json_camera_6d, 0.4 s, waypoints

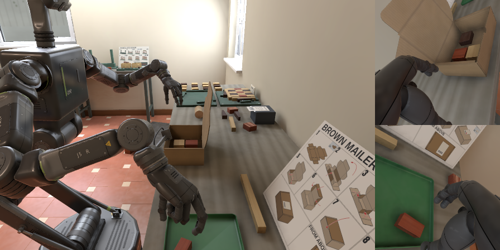R -17 219 538, -4 96 27, 91 15 -39, 69, tips 14 5 124, 24 88 125, 6 88 125, -10 40 66, -22 39 59. L -76 -118 1232, 15 96 23, -59 -10 80, 96, tips 15 12 123, 24 -105 125, 6 -106 125, -10 -40 66, -22 -39 60. Base. Camera 1304, -2 -92 -39
{"right": {"position": [-0.017, 0.219, 0.538], "rotation": [0.412, -0.228, 0.882, 0.910, 0.146, -0.387], "gripper": 0.069, "thumb": [0.014, 0.005, 0.124], "index": [0.024, 0.088, 0.125], "middle": [0.006, 0.088, 0.125], "ring": [-0.010, 0.040, 0.066], "little": [-0.022, 0.039, 0.059]}, "left": {"position": [-0.076, -0.118, 1.232], "rotation": [-0.792, 0.254, -0.556, -0.593, -0.097, 0.800], "gripper": 0.096, "thumb": [0.015, 0.012, 0.123], "index": [0.024, -0.105, 0.125], "middle": [0.006, -0.106, 0.125], "ring": [-0.010, -0.040, 0.066], "little": [-0.022, -0.039, 0.060]}, "base": [0.000, 0.000, 0.000]}

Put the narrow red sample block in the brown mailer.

{"right": {"position": [-0.016, 0.256, 0.554], "rotation": [0.408, -0.234, 0.883, 0.912, 0.147, -0.382], "gripper": 0.052, "thumb": [0.015, 0.014, 0.124], "index": [0.024, 0.078, 0.126], "middle": [0.006, 0.079, 0.126], "ring": [-0.010, 0.040, 0.066], "little": [-0.021, 0.039, 0.059]}, "left": {"position": [-0.076, -0.118, 1.233], "rotation": [-0.792, 0.254, -0.556, -0.593, -0.097, 0.800], "gripper": 0.096, "thumb": [0.015, 0.012, 0.123], "index": [0.024, -0.106, 0.124], "middle": [0.006, -0.106, 0.125], "ring": [-0.010, -0.040, 0.067], "little": [-0.021, -0.039, 0.060]}, "base": [0.000, 0.000, 0.000]}
